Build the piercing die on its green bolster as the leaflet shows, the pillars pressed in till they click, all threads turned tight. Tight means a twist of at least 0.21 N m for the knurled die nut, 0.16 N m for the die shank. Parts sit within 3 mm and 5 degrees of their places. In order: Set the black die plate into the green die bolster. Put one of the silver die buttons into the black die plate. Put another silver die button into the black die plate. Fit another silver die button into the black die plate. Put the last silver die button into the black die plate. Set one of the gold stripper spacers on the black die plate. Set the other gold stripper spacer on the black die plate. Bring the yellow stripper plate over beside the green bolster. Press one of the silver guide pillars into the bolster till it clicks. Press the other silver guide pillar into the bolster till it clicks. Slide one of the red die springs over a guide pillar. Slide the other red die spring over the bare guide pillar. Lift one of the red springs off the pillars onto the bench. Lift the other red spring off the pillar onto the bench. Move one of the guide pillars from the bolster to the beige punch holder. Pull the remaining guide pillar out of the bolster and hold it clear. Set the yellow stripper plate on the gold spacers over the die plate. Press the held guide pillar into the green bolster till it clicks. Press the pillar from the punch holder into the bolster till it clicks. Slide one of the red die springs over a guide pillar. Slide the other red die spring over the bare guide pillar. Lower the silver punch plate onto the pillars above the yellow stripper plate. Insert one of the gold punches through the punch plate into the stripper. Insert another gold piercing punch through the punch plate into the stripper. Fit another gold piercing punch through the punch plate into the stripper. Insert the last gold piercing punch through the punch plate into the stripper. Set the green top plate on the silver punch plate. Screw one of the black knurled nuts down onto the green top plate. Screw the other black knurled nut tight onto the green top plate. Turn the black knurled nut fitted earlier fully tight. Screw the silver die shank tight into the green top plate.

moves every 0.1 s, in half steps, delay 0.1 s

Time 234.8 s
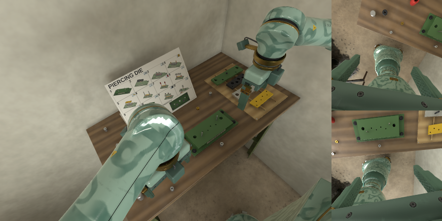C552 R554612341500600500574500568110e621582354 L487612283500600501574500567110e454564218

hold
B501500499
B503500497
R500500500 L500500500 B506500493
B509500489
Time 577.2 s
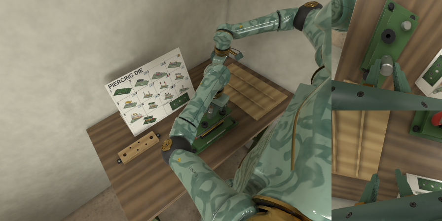C552 R547659423500600500452500412035e618590413 L528660363499600501433499574026e492621303

L504496501500564498500
L504496499500524498500
hold
hold
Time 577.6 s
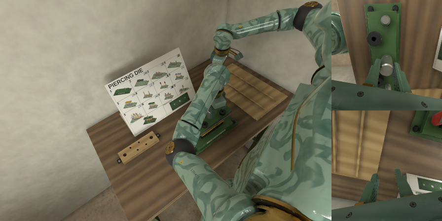C552 R547659423500600500452500412035e618590413 L528660363499600501466499594026e494625302

L502496500500456498510
L502496500500414498508
L502496501500396498500e487478505
L502500500500394498500
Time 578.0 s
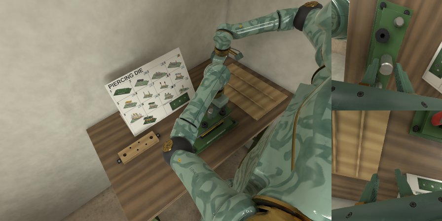C552 R547659423500600500452500412035e618590413 L528659363499600501432499573034e493622303

L501500498500394498500
L500498498500394498500
L500498500500396500500e488482503
L500500500500396500500
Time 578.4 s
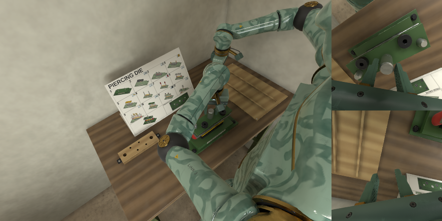C552 R547659423500600500452500412035e618590413 L528659363500600500400500504034e489618303

L501500498500396500500
L500498498500396500500
L500498498500396500500
L500498500500396500500e495482503
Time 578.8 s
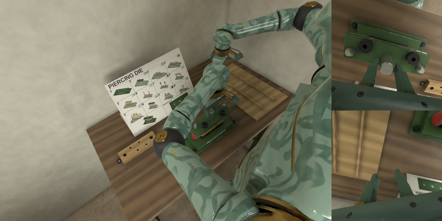C552 R547659423500600500452500412035e618590413 L528659363500600501420500440034e487613304

L500500500500394500500
L502500500500394500500
L500500498500396500500
L500498498500396498500
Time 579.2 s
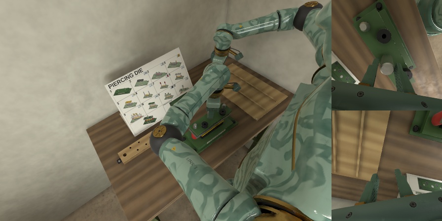C552 R547659423500600500452500412035e618590413 L528659364500600501495501400034e485608305

L500498500500396498500
L500498500500394500500e497480503
L500498498500396500500
L501498498500396500500
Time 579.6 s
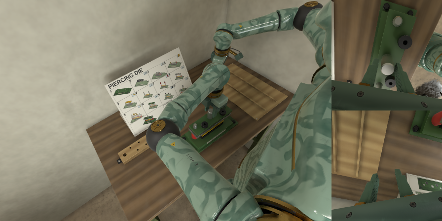C552 R547659423500600500452500412035e618590413 L528659364500600501567500425034e484603306

L501500498500394500500
L500498500500394500500
L500498500500396498500
L500500500500402498500
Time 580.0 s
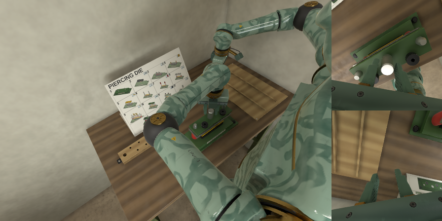C552 R547659423500600500452500412035e618590413 L528659363500600501600500494034e483597307

L500500500500438500500
L502498500500486500466
L501498498500540500500
L500498498500582500500
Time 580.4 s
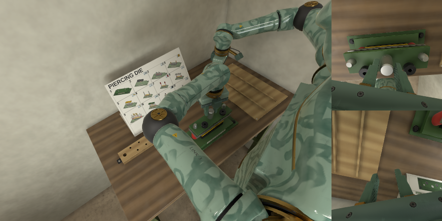C552 R547659423500600500452500412035e618590413 L529659364500600500597500525026e484593308

L500498498500602500500e499534494
L500498498500606500500
L500498498501606498500
L500498498501606498500
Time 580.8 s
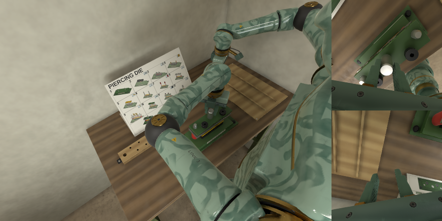C552 R547659423500600500452500412035e618591413 L529659364499600500589501454026e484599307

L498498499500606498500
L498498499500604498500
L498498499500604498500
L498498499500606500500e507530494
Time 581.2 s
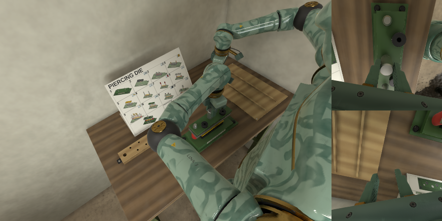C552 R547659423500600500452500412035e618590413 L529659364500600501530501405026e484604306

L498498499500606500500
L498498499500604500500
L498498500500604500500
L498498500500604500500
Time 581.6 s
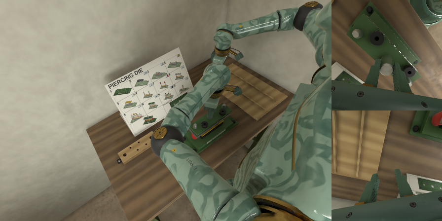C552 R547659423500600500452500412035e618590413 L529659363500600501463500407026e486610305

L498498500500604500500e511526495
L498498500500604500500
L500498500500604498500
L500498502500606498500
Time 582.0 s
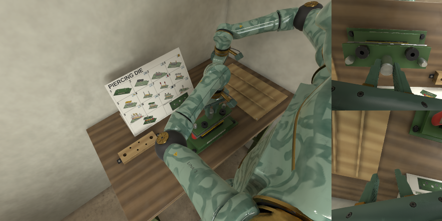C552 R547659423500600500452500412035e618590413 L528660363499600500405499468026e488615304

L500498502501606498500e513526495
L500496500502600500500
L500498498502566500500
L500498498
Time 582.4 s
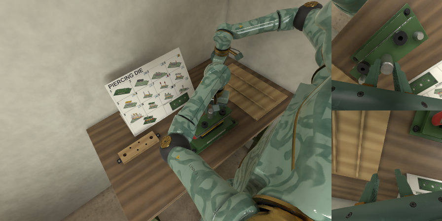C552 R547659423500600500452500412035e618590413 L529659364499600501408499538026e491619303

hold
L500498498500502498500
hold
L500498498500504498500
L500498498500520498500
L500498498500532498500
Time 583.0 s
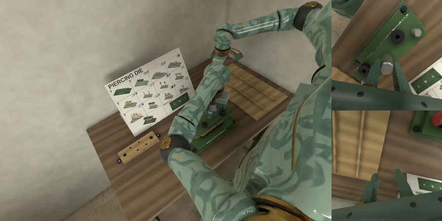C552 R547659423500600500452500412035e618590413 L528659364500600501409499542026e491620303

L500498498500526500500
hold
L500498500
hold
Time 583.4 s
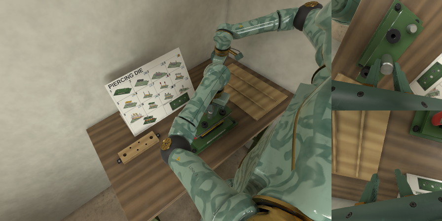C552 R547659423500600500452500412035e618590413 L528659363500600501416499555026e491620303

L500498500500504498510
hold
hold
L501500498500500500500
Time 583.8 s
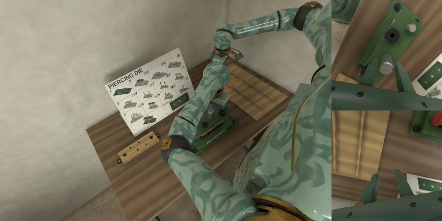C552 R547659423500600500452500412035e618590413 L528659364500600501417500556036e491620303

L501496498
L497474497
L490450492
L469440473
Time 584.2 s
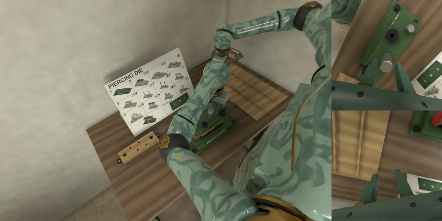C552 R547659423500600500452500412035e618590413 L528657363500600501417500556036e490619303

L448442453e435462470
L432454440e427470454
L427464435498500500540e427476444
L426474431498500500540
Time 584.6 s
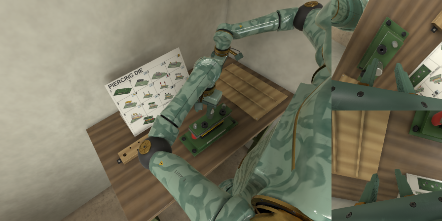C552 R547659423500600500452500412035e618590413 L516645353500600501417499556036e478611298

L426480433498500500538
L437486443
L453492458
L474496476
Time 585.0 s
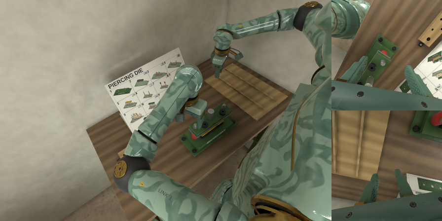C552 R547659423500600500452500412035e618590413 L502641341500600501417499556080e464608284

hold
hold
L502500500
hold
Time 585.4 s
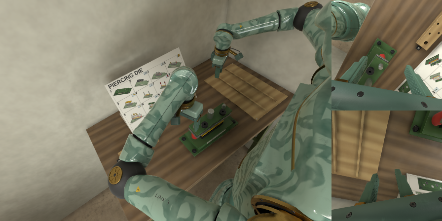C552 R547659423500600500452500412035e618590413 L500641339500600501417499556080e462607281

hold
hold
hold
hold
